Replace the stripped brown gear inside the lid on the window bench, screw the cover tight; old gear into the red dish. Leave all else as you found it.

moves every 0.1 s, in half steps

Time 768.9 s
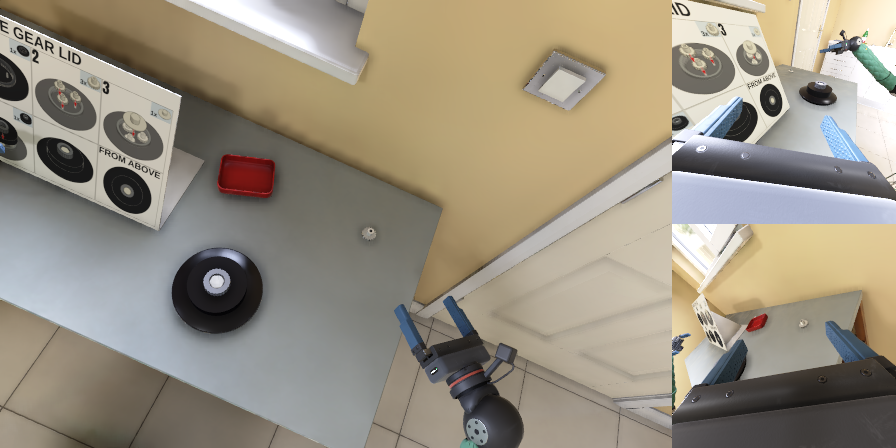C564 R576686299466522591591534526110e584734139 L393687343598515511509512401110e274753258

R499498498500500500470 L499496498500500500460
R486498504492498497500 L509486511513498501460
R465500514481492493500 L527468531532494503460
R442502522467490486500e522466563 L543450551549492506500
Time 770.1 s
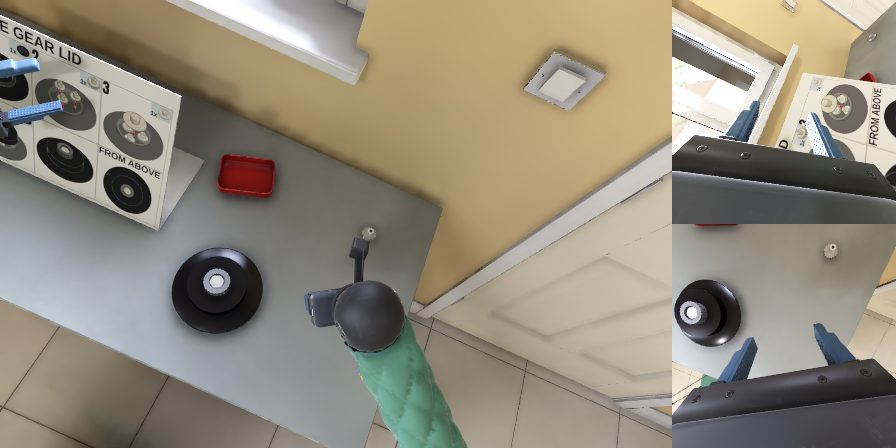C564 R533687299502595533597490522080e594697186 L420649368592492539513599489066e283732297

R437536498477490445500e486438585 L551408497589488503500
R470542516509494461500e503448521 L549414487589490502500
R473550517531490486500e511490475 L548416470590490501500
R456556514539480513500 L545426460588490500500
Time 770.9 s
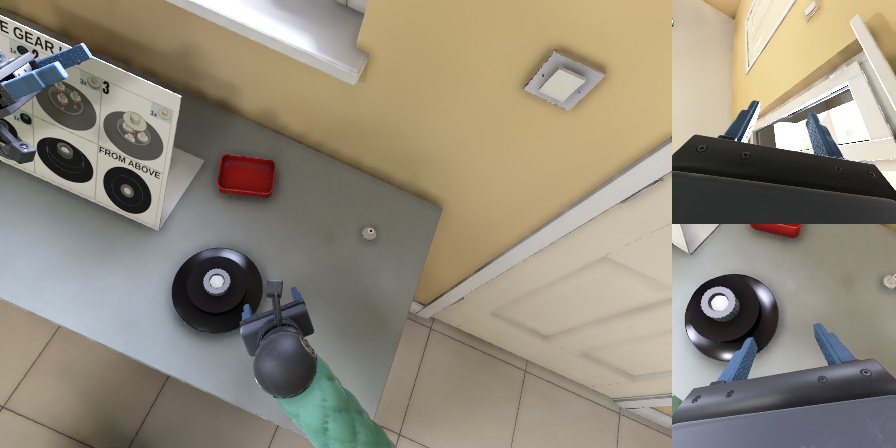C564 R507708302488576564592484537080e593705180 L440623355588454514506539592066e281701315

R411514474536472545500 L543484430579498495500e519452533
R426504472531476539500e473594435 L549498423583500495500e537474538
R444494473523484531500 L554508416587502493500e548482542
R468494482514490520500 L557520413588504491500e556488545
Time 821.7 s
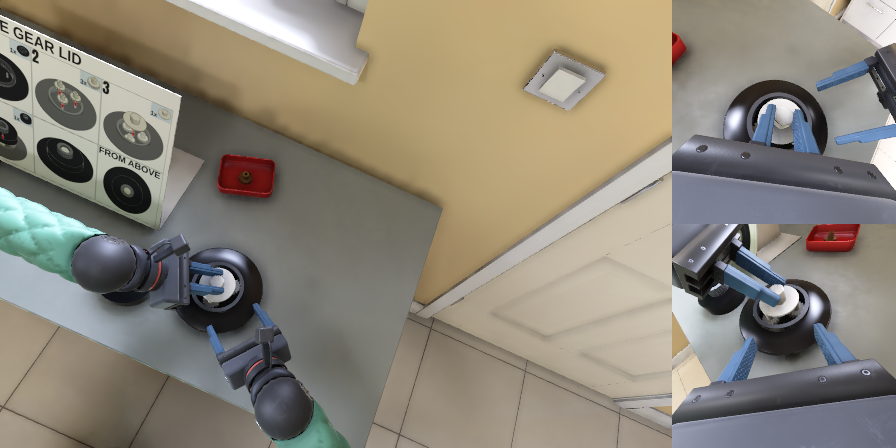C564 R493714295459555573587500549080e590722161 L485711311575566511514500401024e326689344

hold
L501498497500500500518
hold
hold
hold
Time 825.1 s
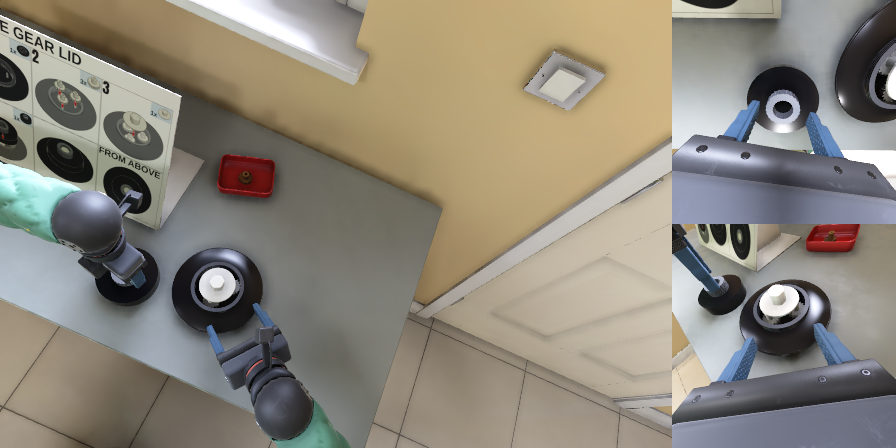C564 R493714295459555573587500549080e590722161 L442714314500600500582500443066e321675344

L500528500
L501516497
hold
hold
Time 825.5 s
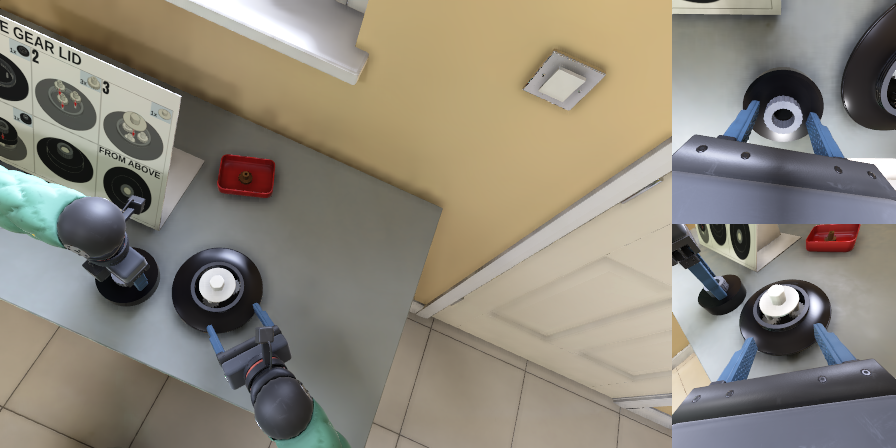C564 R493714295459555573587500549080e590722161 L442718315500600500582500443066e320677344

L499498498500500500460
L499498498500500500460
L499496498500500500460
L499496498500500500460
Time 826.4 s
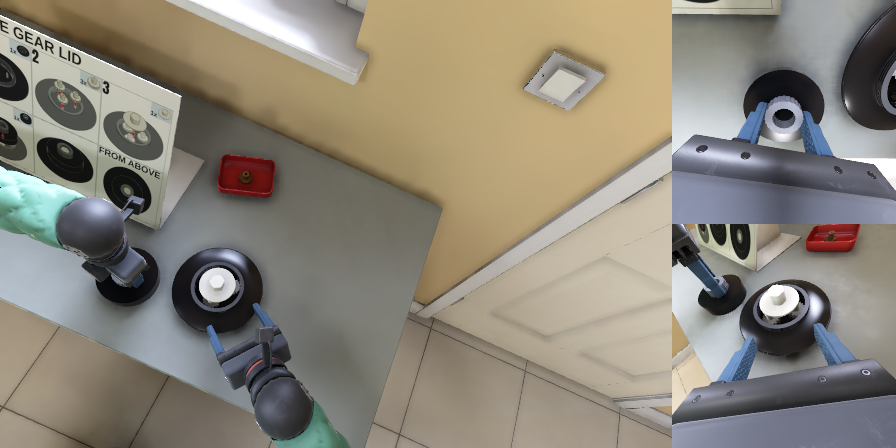C564 R493714295459555573587500549080e590722161 L442718315500600500582500443047e320677344

hold
hold
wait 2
L503474497500494500500
L509448496500486500500
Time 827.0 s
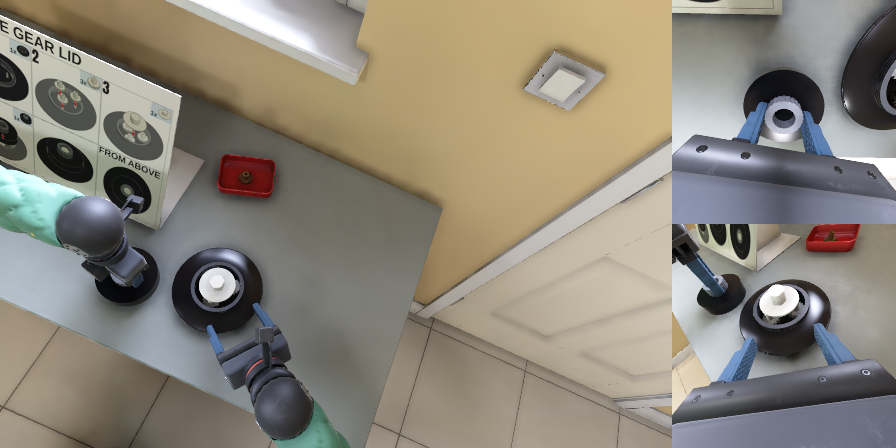C564 R493714295459555573587500549080e590722161 L442716315500600500583500444047e320676344

L523426496500470500500
L537418494500452500500e557466520
L558426491501436502500
L580442488500428500500
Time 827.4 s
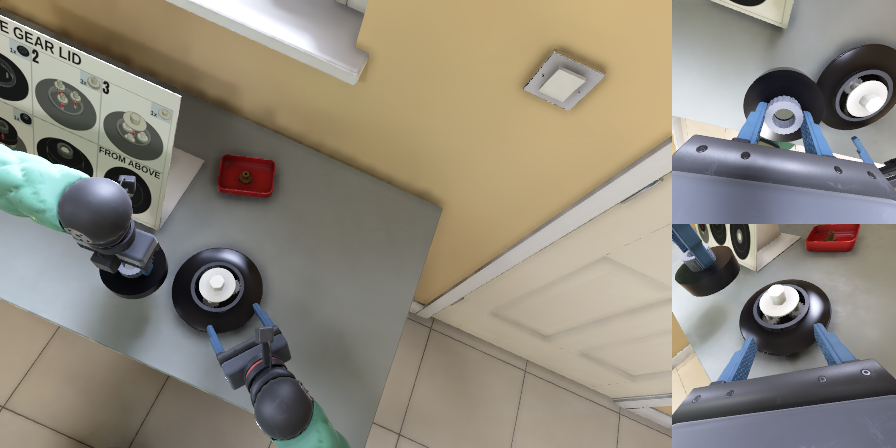C564 R493714295459555573587500549080e590722161 L450700314500600500597500476047e331670348

L597466487500426500500
L603486486500426500500
L607494484500426500500
L601500485500430500500e612492509
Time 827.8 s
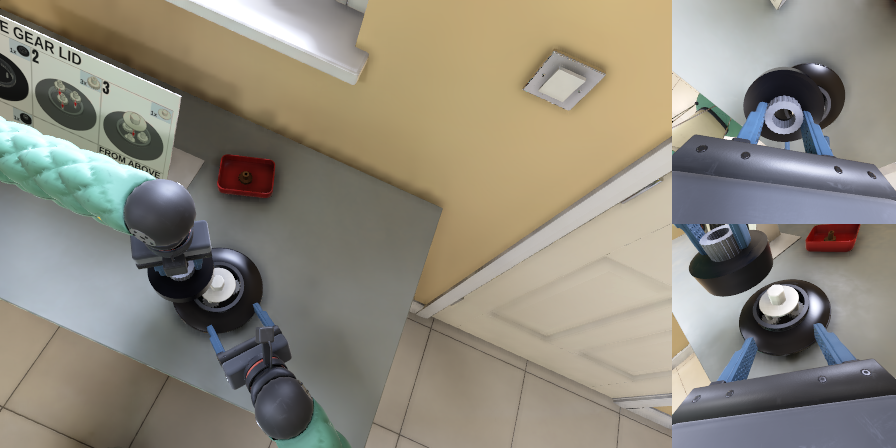C564 R493714295459555573587500549080e590722161 L472696312499600499595501531047e356667353

Re498502501 L576516489502446499500e580504503
L548532494501466497500e550522499
Re498496496 L520538495501482497500e520524500
L504538498
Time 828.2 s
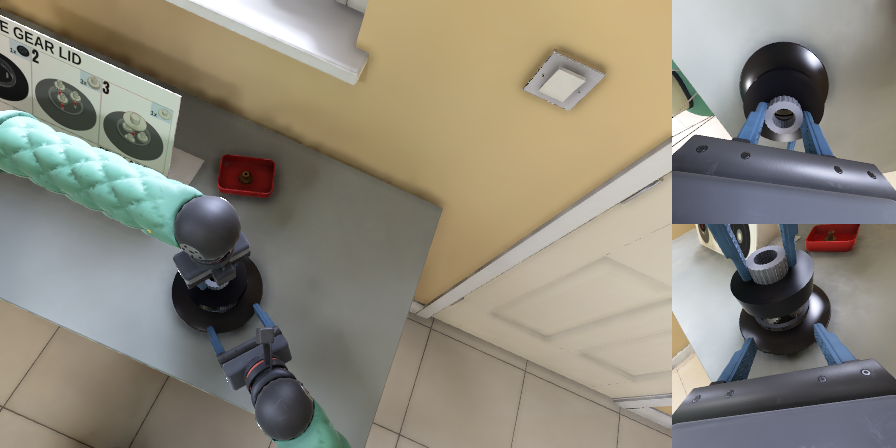C564 R493714295458554573587501549080e590723161 L484703310499600500582500558047e368669353

L499518498
hold
hold
hold
hold
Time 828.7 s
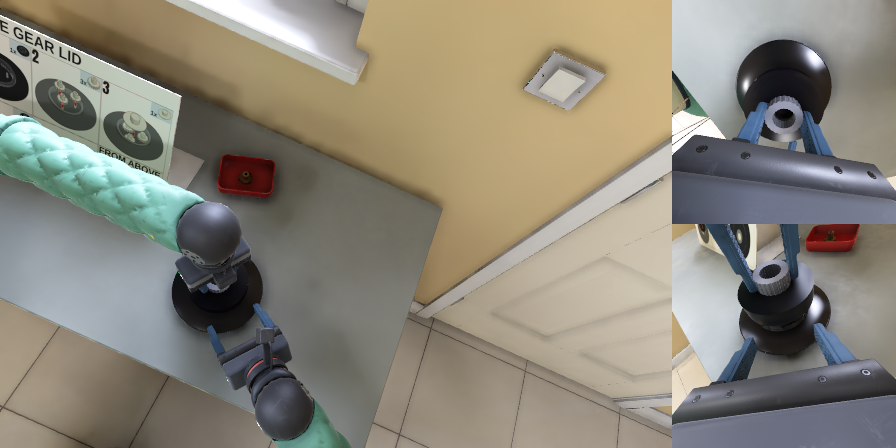C564 R493714295459554573587500549080e590722161 L484705310500600500582500558047e368671353

hold
L496496502
hold
hold
hold
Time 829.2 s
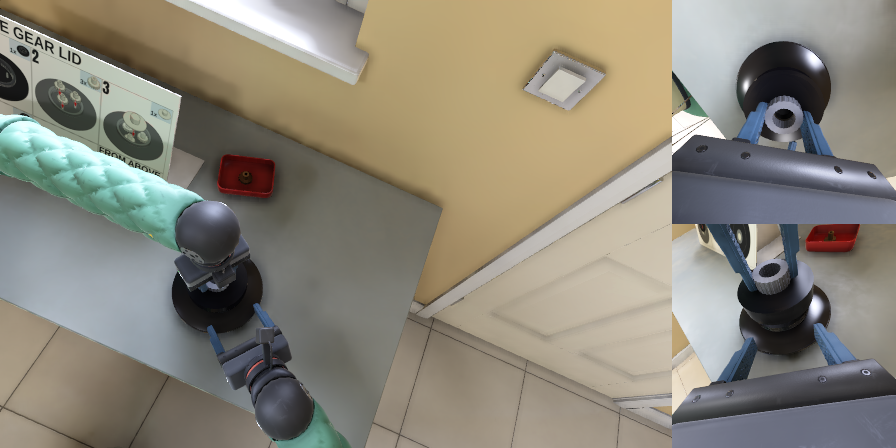C564 R493714295459554573587500549080e590722161 L484705311500600500582500558047e368670353

L497500499
L497502499
L497504497
L497506497
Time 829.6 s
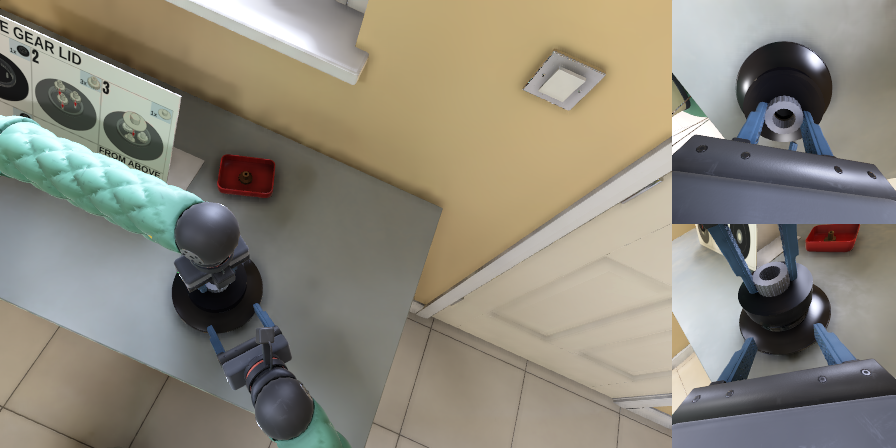C564 R493714295459554573587500549080e590722161 L484707310500600500582500558047e367671353

L499506498
L500506500
L499508498
L497508499
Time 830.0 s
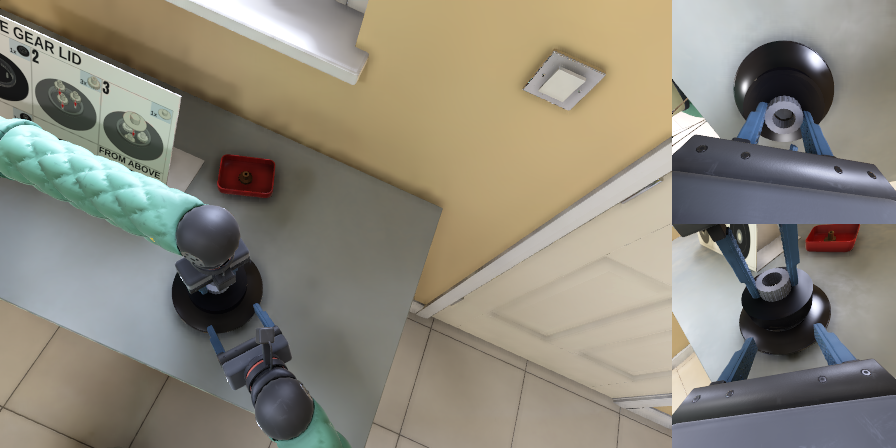C564 R493714295459554573587500549080e590722161 L484709310500600500582500558047e367672353

L497506499
L497506499
L499506498
L499508498
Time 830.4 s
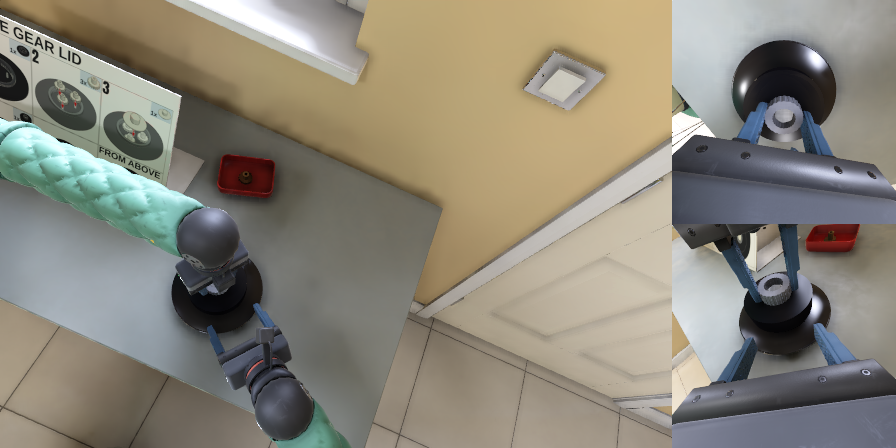C564 R493714295459554573587500549080e590722161 L484711310500600500582500558047e367673353

hold
L499498498
hold
hold
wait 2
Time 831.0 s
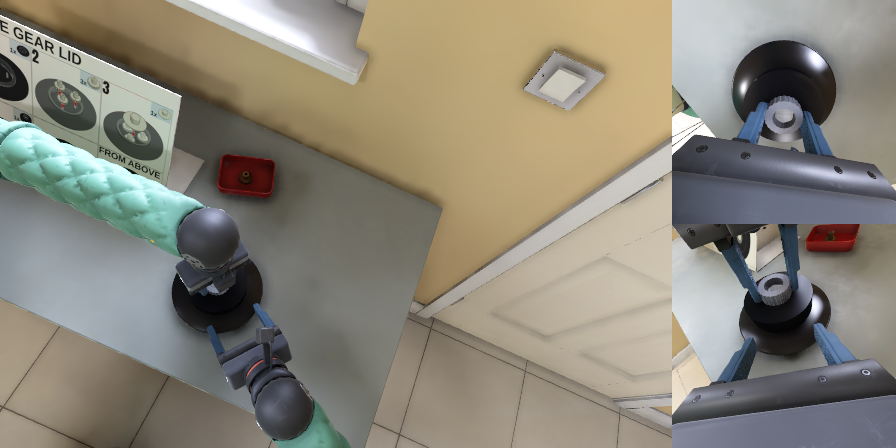C564 R493714295459554573587500549080e590722161 L484711310500600500582500558047e367673353

hold
R493504508
R488512517
R489518514
R494520505 L498498501500508500500
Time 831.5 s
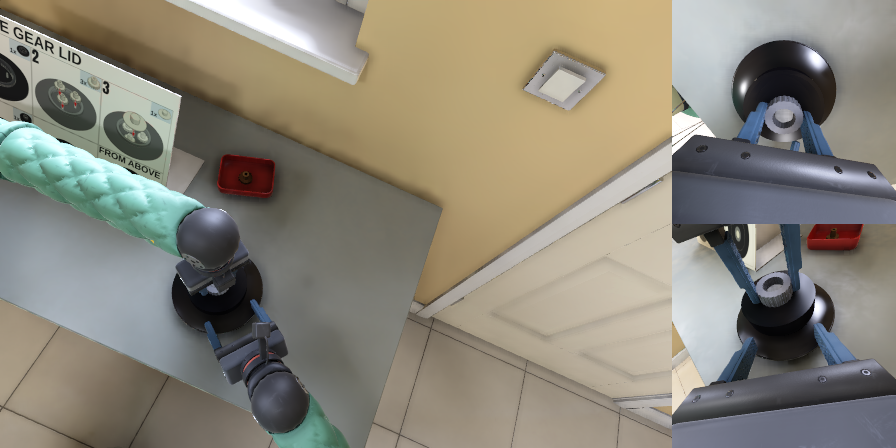C564 R491717297458555573587501549080e588724164 L484711310500600500582500558047e367673353

R496520502 L497498499500544500500
R497516499 L499498498500582500500
R497518499 L499498498500602500500
R497518499497500499500 L499498498500604500500
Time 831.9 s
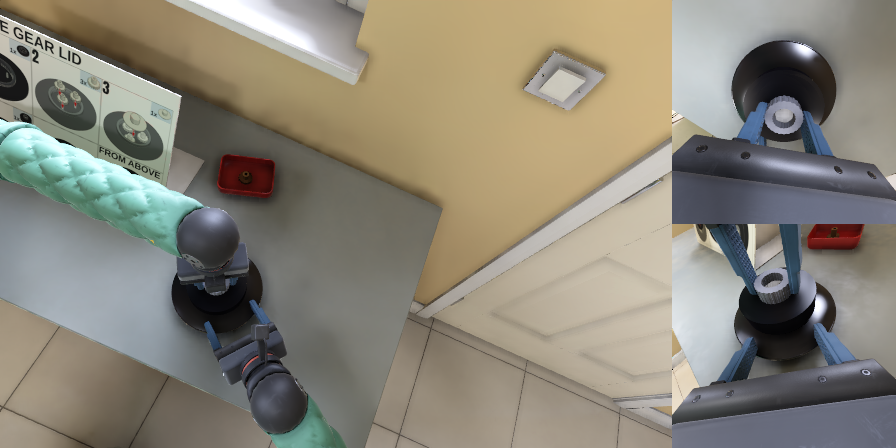C564 R491718298458553574587500549080e587726162 L484711310500600500600500510047e367674353

L499498498500604500500
L499498498500606500500e504496500
L499498498500604500500
L497498499500604500500
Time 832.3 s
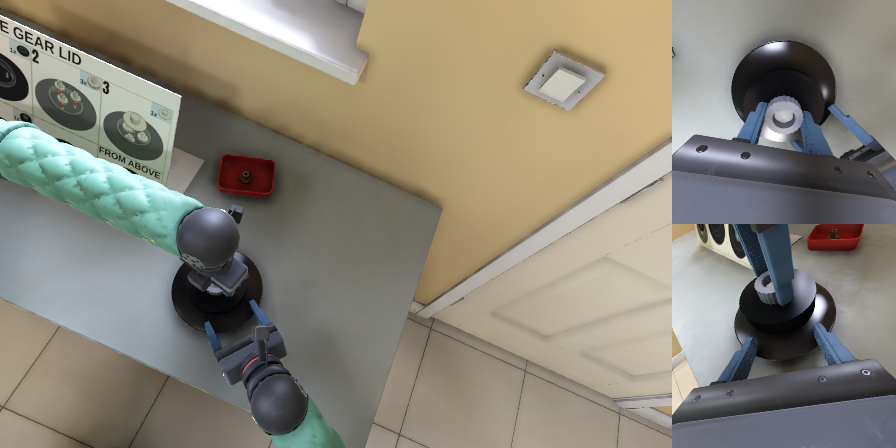C564 R491718298458552574587500549080e587727162 L484711310500600500577500436047e367673353

L497498499500604500500
L497498499500604500500
L499498498500604500500
L499498498500604500500e504498500
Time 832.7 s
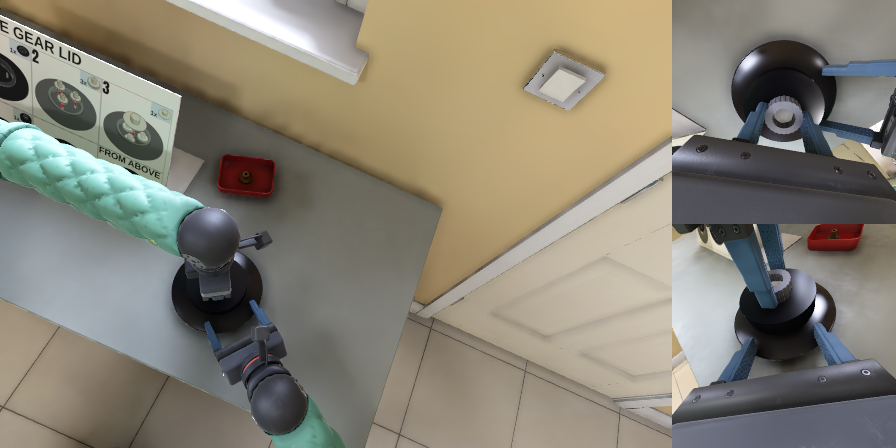C564 R491718298458552574587500549080e587727162 L484711310500600500508500400047e367674353

L499498498500604500500
L497498499500602500500
L498498501500604500500
L498498501500602500500
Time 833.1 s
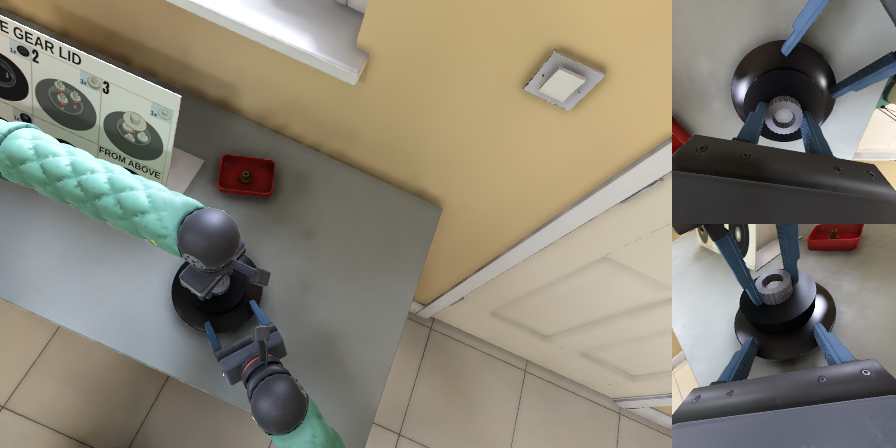C564 R491718298458552574587500549080e587727162 L484711310500600500435500424047e367674353

L500498500499602498500e502498499
L500498500499604498500
L499498498499604498500
L500498500499604498500
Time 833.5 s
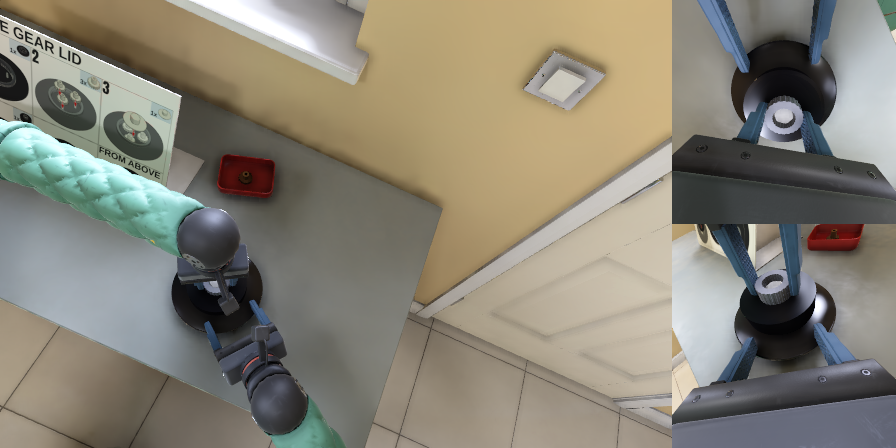C564 R491718298458552574587500549080e587726162 L484711310500600500400500493047e367673353

L500498500499602498500
L500498500499604498500
L500498500499606498500e500498500
L500498500499602498500
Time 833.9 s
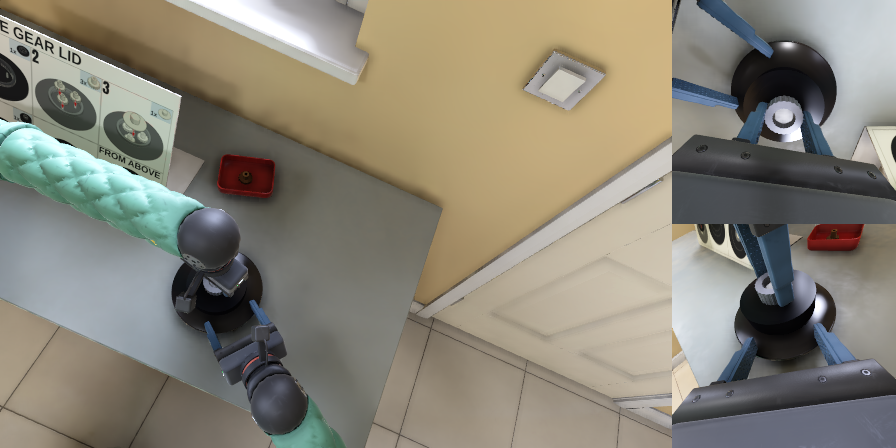C564 R491718298458552574587500549080e587726162 L484711310499600500425500566047e367673353

L500498500499602498500
L499498498499598498511
L499498498499576498500
L499498498499552498500
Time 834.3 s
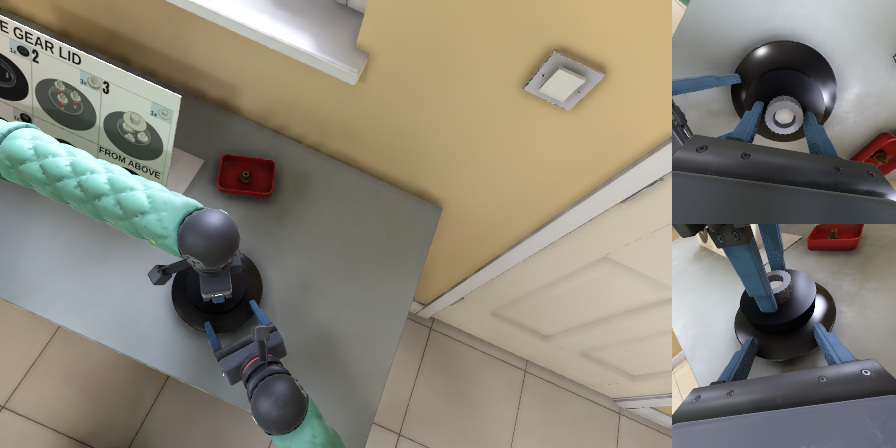C564 R491718298458552574587500549080e587726162 L484711310500600500485500599058e367673353

L498498501500526500500
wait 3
L499498498
hold
hold
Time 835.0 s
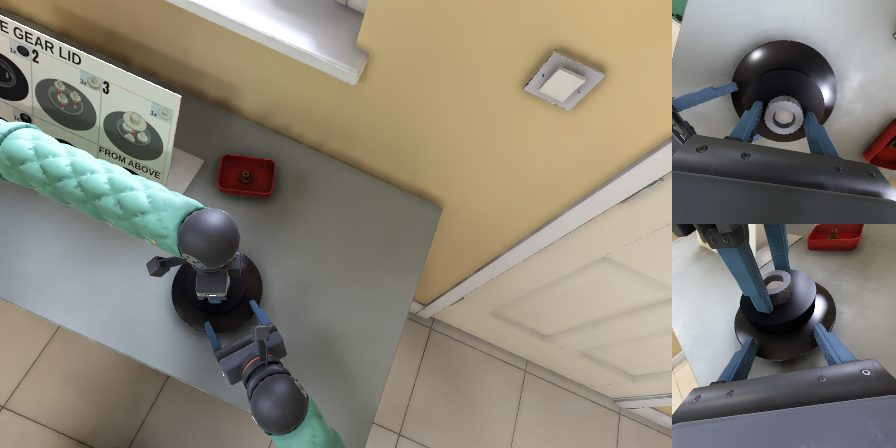C564 R491718298458552574587500549080e587726162 L484711310500600500496500600058e367674353

L499498498499456498500
L499496498499412498500e500500500
L498496501500398500500
L498498501500400500500
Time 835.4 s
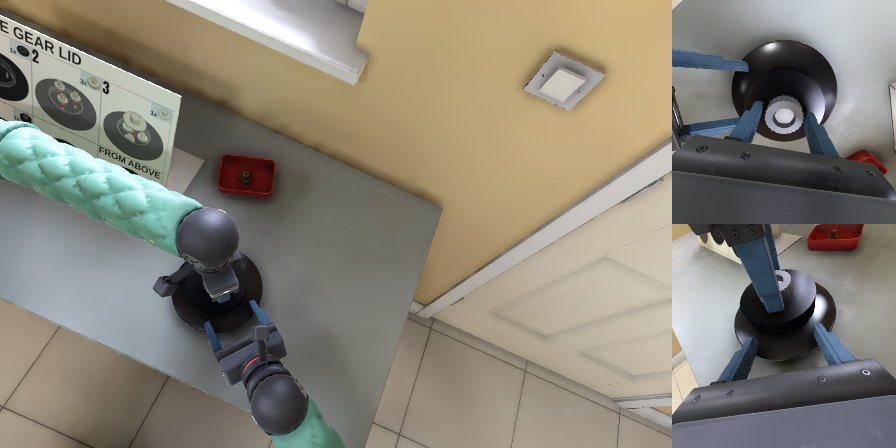C564 R491718298458552574587500549080e587726162 L484711310500600500447500585058e367673353

L499498498500396500500
L499498498500396500500
L500498500500396500500e504500500
L498498501500396500500
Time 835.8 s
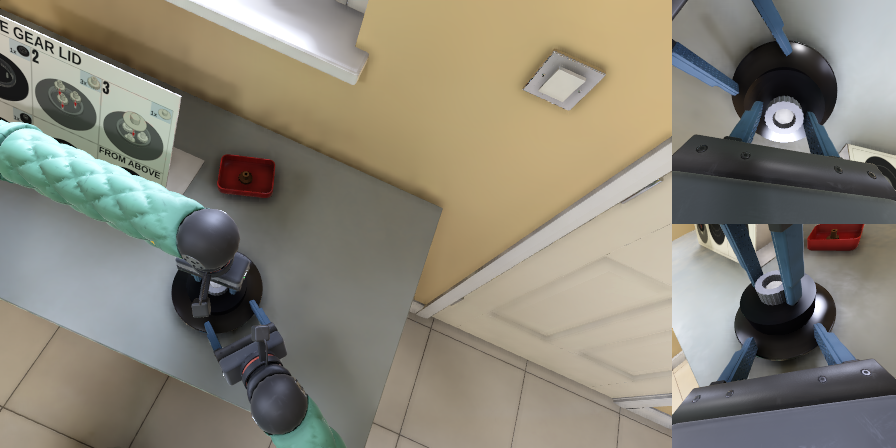C564 R491718298458552574587500549080e587727162 L484711310500600500402500522058e367673353

L497496499500398500500
L499498498500398500500
L499498498500398500500
L497498499499396498500e497502499
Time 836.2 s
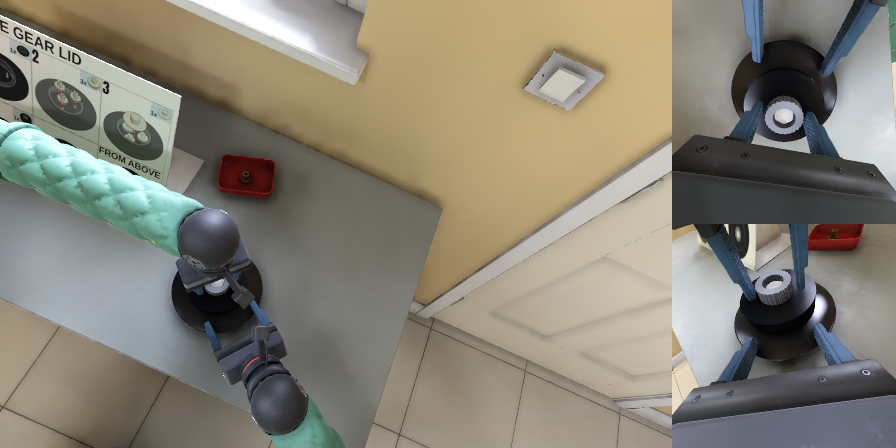C564 R491718298458552574587500549080e588727162 L484711310500600500415500447058e367674353

L497498499499398498500
L500498500500398500500
L500500500500398500500
L500496500500396500500e504502500
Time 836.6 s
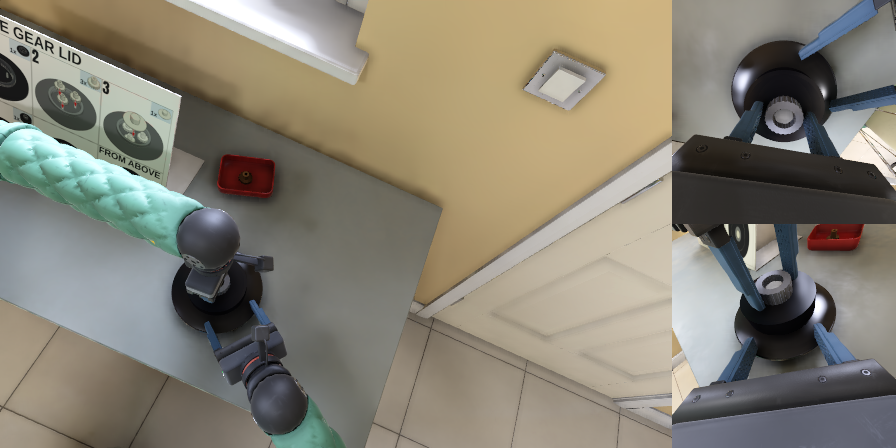C564 R491718298458552574587500549080e587726162 L484711311500600500477500403058e367674353

L497496499500396500500
L497496499500398500500
L499498498500398500500
L499498498500404500500e506500499
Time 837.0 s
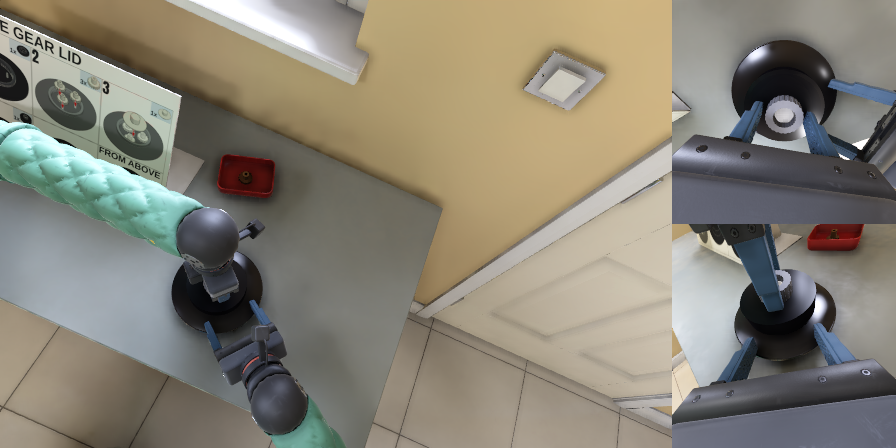C564 R491718298458552574587500549080e587726162 L484711310500600500553500415058e367674353

L499498498500442500500
L498498501500478500500
hold
L499498498500500500460
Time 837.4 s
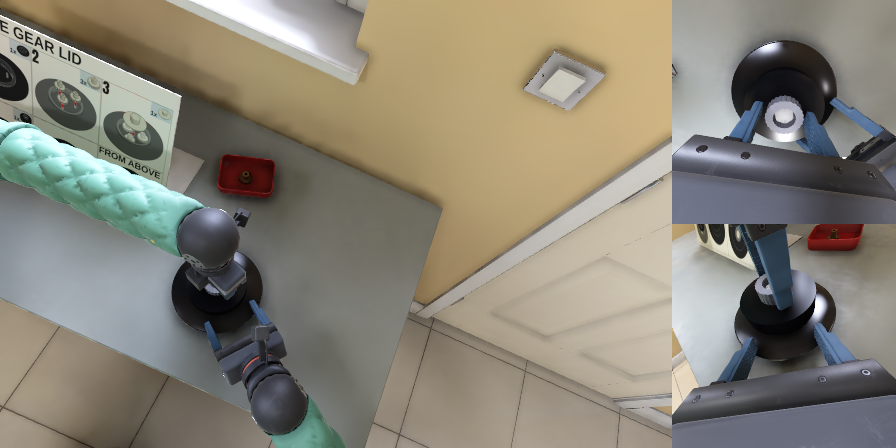C564 R491718298458552574587500549080e587726162 L484711311500600500574500432058e367674353

L499498498500500500460
L499498498500500500460
hold
L499498498500502500490
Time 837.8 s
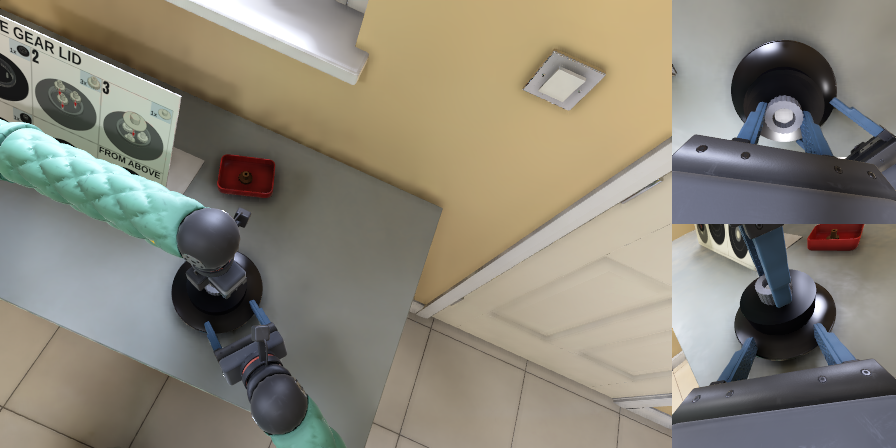C564 R491718298458552574587500549080e587726162 L484711310500600500574500432047e367674353

L499498498500502500490
L499498498500508500490
L499498498500546500500
L500498500500588500500
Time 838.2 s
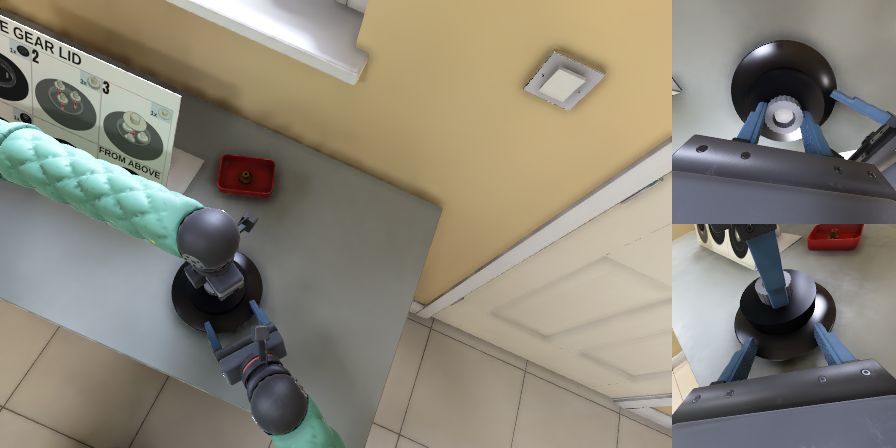C564 R491718298458552574587500549080e587726162 L484711310500600500554500416047e367674353

L500498500500606500500
L500498500500608500500e504500500
L500498500500610500500
L499498498500608500500
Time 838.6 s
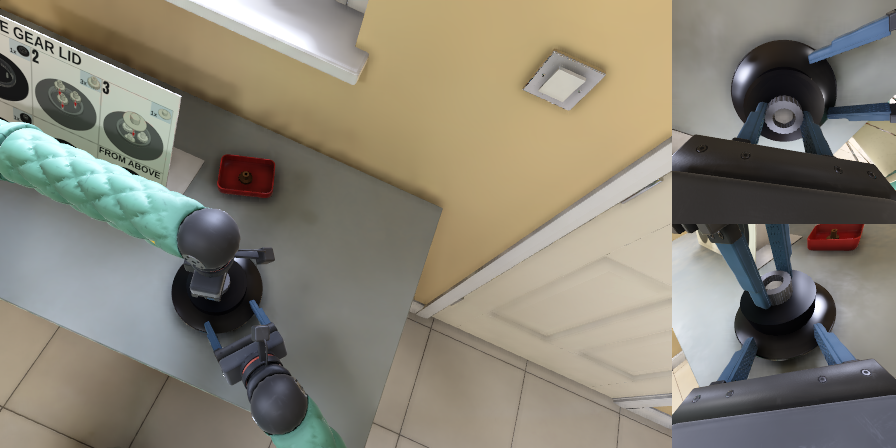C564 R491718298458552574587500549080e588727162 L484711310500600500476500403047e367674353

L499498498500610500500
L499498498500612500500e498500501
L499498498500610500500
L499498498500608500500
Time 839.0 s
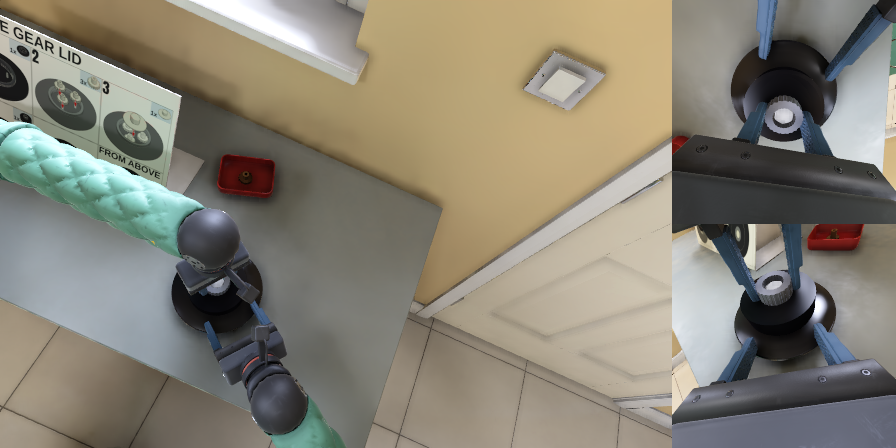C564 R491718298458552574587500549080e587726162 L484711310500600500411500454047e367673353

L499498498499610498500
L499498498499612498500
L499498498500608500500e498500501
L499498498500610500500
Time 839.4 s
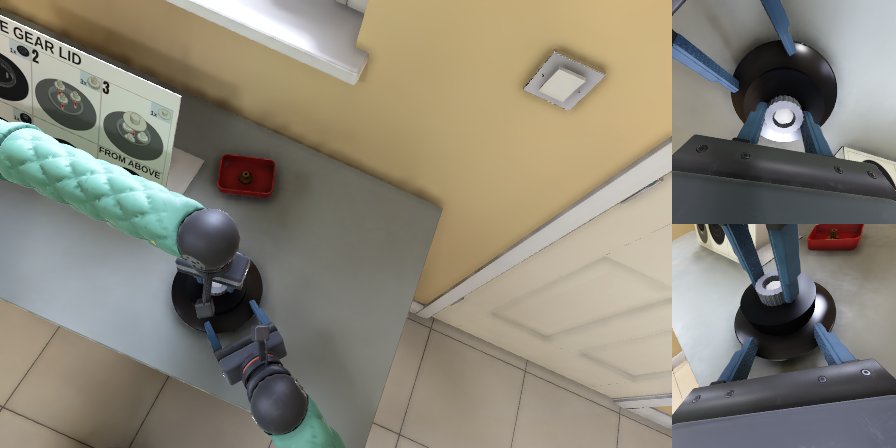C564 R491718298458552574587500549080e587726162 L484711310500600500406500535047e367673353

L499498498499608498500
L499498498499610498500
L499498498500610500500
L499498498500604500511
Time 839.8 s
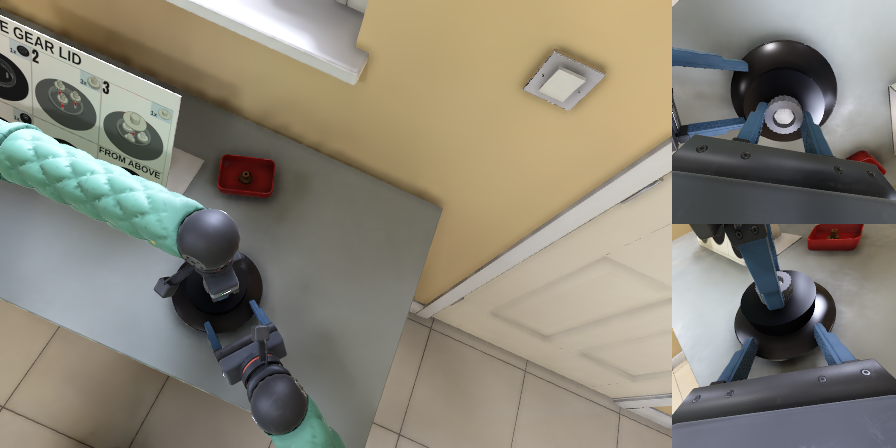C564 R491718298458552574587500549080e587726162 L484711310500600500464500593047e367674353

L499498498500578500500
L499498498500550500500e503498501
L498498501500526500500
hold
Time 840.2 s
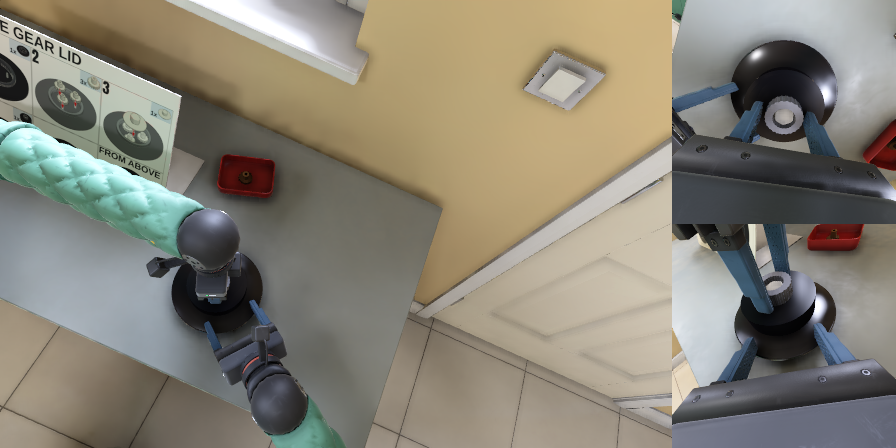C564 R491718298458552574587500549080e587727162 L484711311500600500496500600058e367673353

hold
L499498498
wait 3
L497498499500502500500
L497498499500496500500
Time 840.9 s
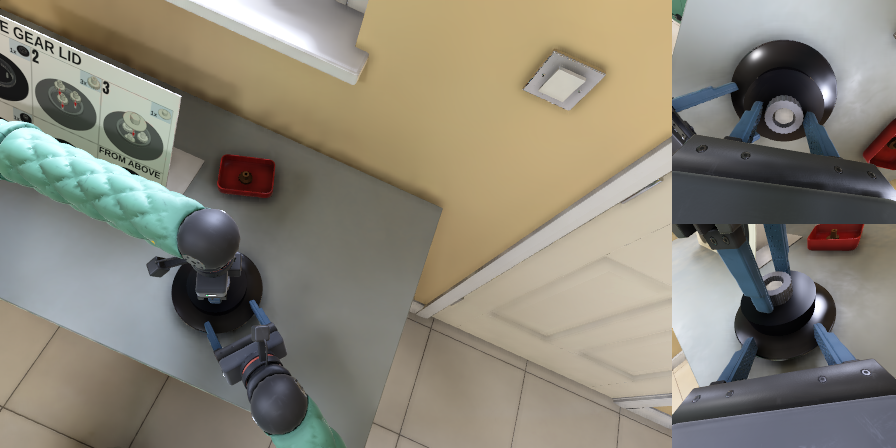C564 R491718298458552574587500549080e587726162 L484711310500600500497500600058e367673353

L499498498500458500500
L500498500499414498500
L500498500499394498500
L497498499500392500500e500502500
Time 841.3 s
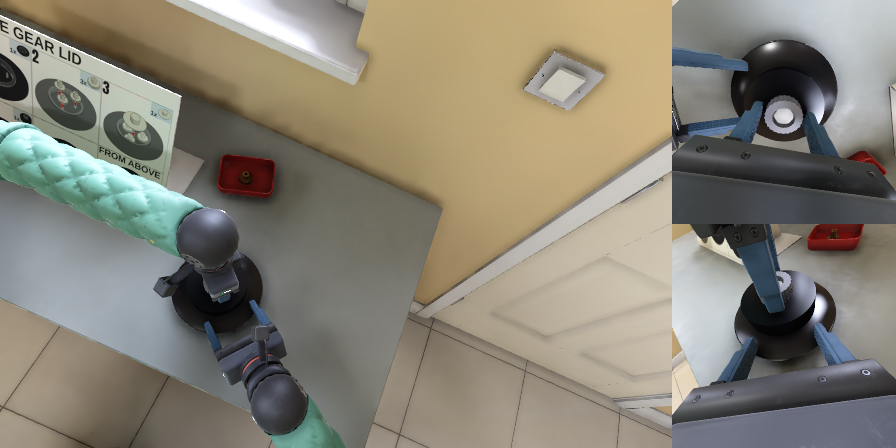C564 R491718298458552574587500549080e587726162 L484711310500600500446500584058e367674353

L499498498500392500500
L500498500500390500500
L500498500500390500500
L497496499500392500500e504498500
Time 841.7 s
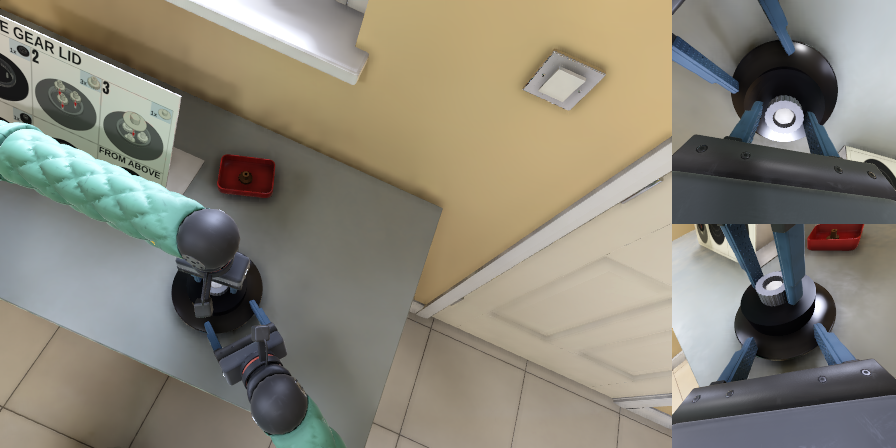C564 R491718298458552574587500549080e587726162 L484711311500600500402500518058e367674353

L497498499500390500500
R498518501 L500498500500390500500
L499498498499390498500
L497498499499390498500
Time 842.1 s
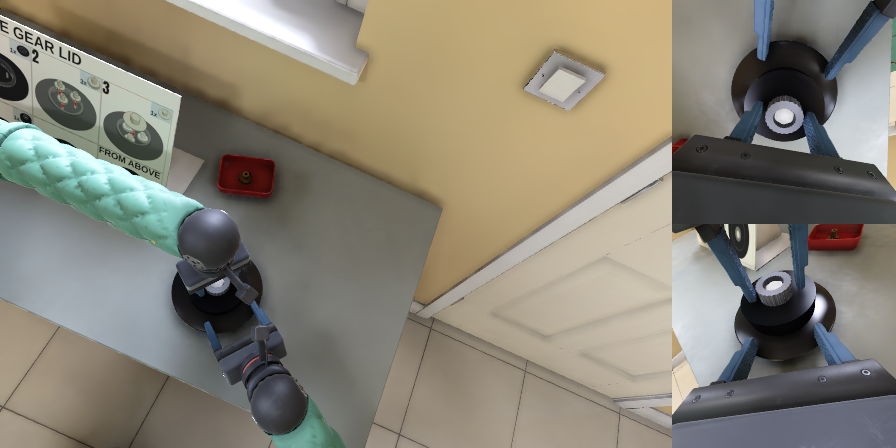C564 R491718298458552574587500549080e587727162 L484711310500600500421500439058e367674353

L498498501500390500500e500504500
L500498500500390500500
L499498498500390500500
L499500498500390500500e504502500
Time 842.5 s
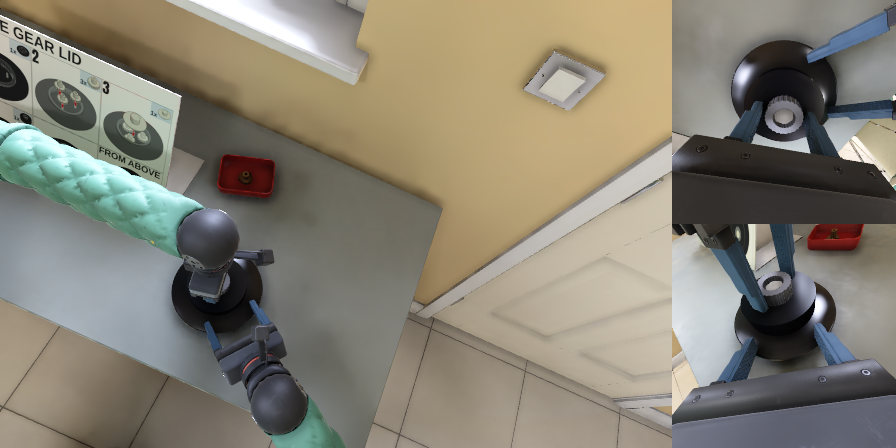C564 R491718298458552574587500549080e587726162 L484711310500600500492500400058e367674353

L499498498500392500500
L497496499500390500500
L498496501500390500500
L500498500500394500460
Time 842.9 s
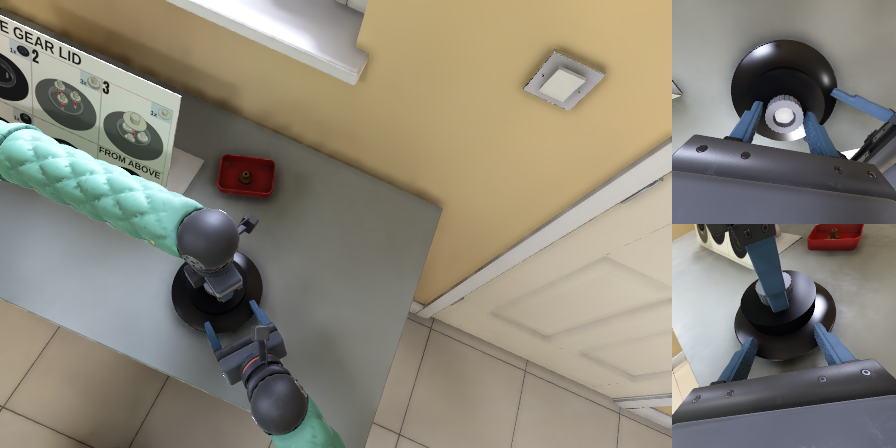C564 R491718298458552574587500549080e587727162 L484711310500600500568500426058e367674353

L499498498500432500460
L499498498500474500460
L499498498500496500460
L499498498500506500490
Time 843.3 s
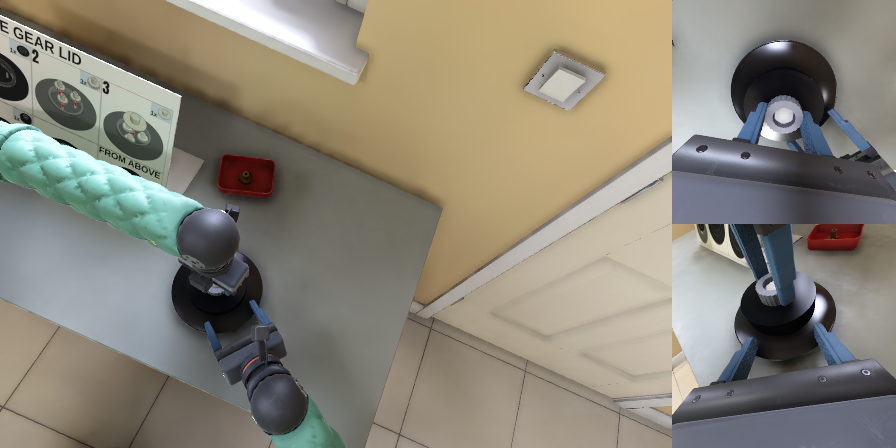C564 R491718298458552574587500549080e587726162 L484711310500600500587500451047e367675353

L499498498500542500490e504496500
L497500499500586500490
L497500499500608500500
L497500499500610500500
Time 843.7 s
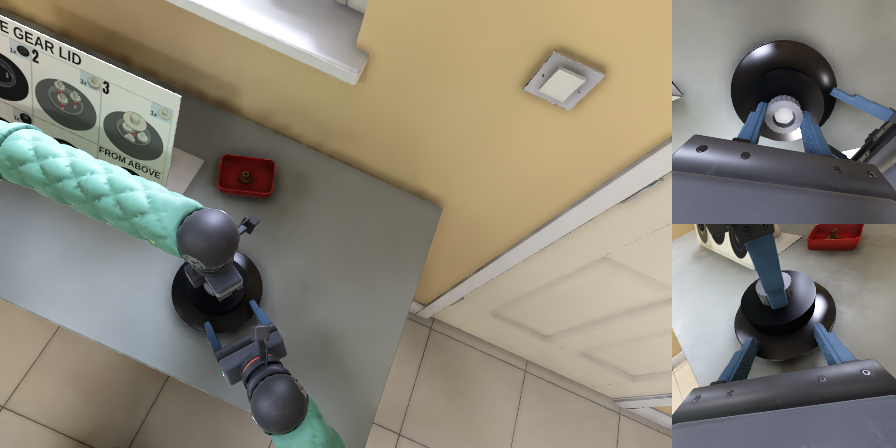C564 R491718298458552574587500549080e588727163 L484711310500600500550500413047e367674353

L499500498500610500500e500502500
L500500500500612500500
L500500500500612500500
L499500498500610500500
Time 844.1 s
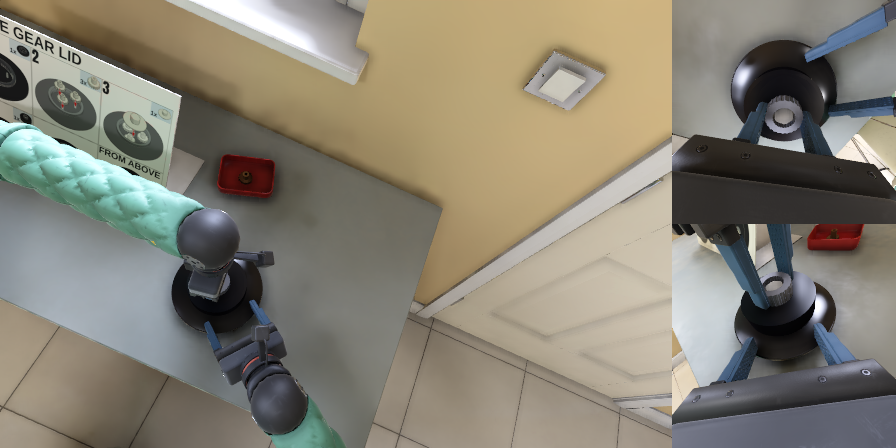C564 R491718298458552574587500549080e587726162 L484711310500600500468500405047e367674353

L499500498500610500500
L500500500500610500500e503498501
L500500500500610500500
L498500501500612500500
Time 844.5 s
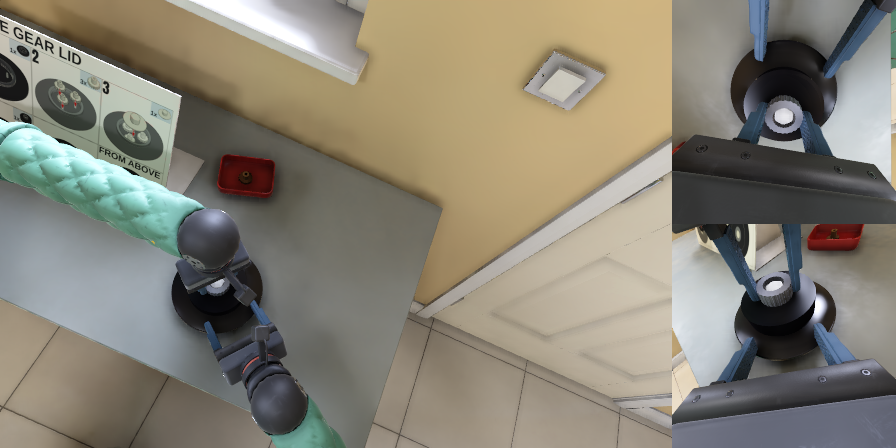C564 R491718298458552574587500549080e588727162 L484712310500600500408500460047e367674353

L499500498500610500500
L499500498500606500500e498502501
L499500498499586498500
L499498498499564498500
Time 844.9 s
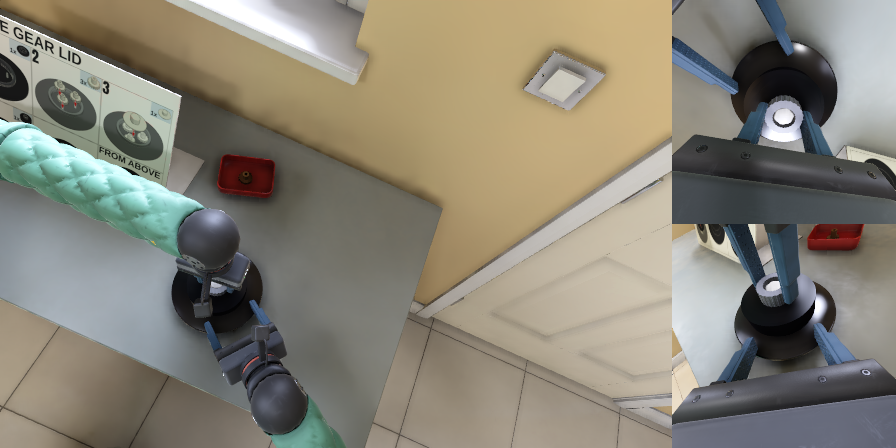C564 R491718298458552574587500549080e587726162 L484712310500600500406500535047e367673353

L499498498500552500500
L499498498499550498500
L499498498499552498500
L499498498500552500500
